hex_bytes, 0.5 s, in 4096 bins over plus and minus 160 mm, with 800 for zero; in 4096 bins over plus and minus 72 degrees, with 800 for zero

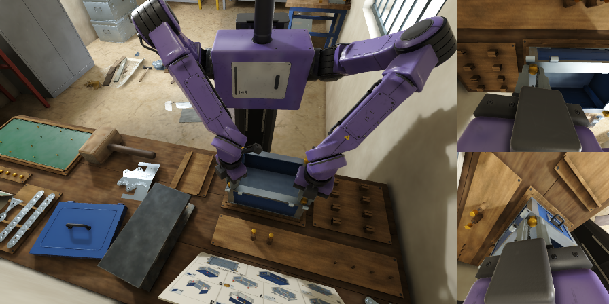R -15 628 369, 0 100 0, -57 0 82, 18. L 214 628 307, 0 100 0, -90 0 43, 18. Base. Camera 765, -3 78 62, 100 4 0

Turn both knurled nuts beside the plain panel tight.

81282E8028018093A2A658168397F68007FF3AEA4F800800800
